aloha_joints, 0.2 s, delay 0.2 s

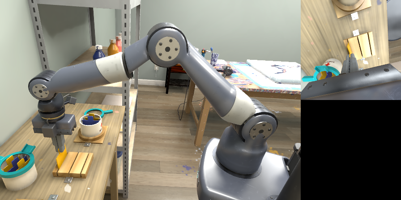R joints -23 58 49 0 73 93, 617 241 84, 0 0 -100, -94 -35 0, 1. Torso joints 511. Camera 194 591 536, 29 -83 -47, -93 -36 6
[-0.407, 1.012, 0.852, 0.003, 1.276, 1.620, 0.01, 0.511]

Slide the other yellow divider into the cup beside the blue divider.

[-0.405, 0.981, 0.835, 0.004, 1.321, 1.613, 0.00, 0.511]
